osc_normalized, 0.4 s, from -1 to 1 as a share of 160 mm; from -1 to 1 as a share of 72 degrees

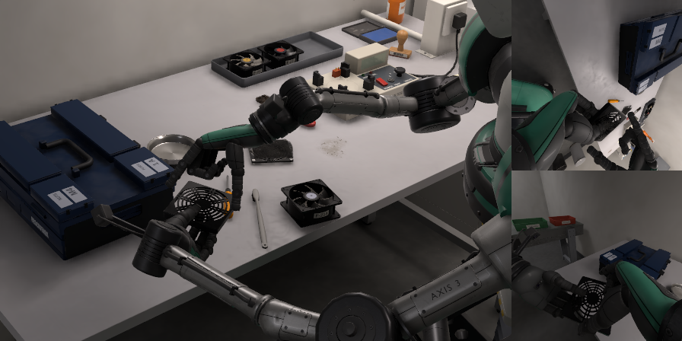R 522 -122 188, 23 50 -83, 96 -25 12, 72, tips 15 -12 123, 15 106 123, 6 44 74, -10 40 66, -22 39 60. L 533 -90 163, -28 -96 7, -22 14 96, 0, tips 16 -39 124, 22 -52 125, 4 -50 124, -13 -47 121, -27 -49 109. Camera 350 1046 965, 6 -85 -53, -99 -10 4

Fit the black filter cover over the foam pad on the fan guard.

[-0.004, 0.002, -0.013, -0.009, 0.013, -0.007, -0.50, 0.000, 0.000, 0.000, 0.000, 0.000, 0.000, 0.000, 0.000, 0.000, 0.000, 0.000, 0.000, 0.000, 0.000, 0.000, 0.000, 0.000, 0.000, 0.000, 0.000, 0.000, 1.00, 0.000, 0.000, 0.000, 0.000, 0.000, 0.000, 0.000, 0.000, 0.000, 0.000, 0.000, 0.000, 0.000, 0.000, 0.000]
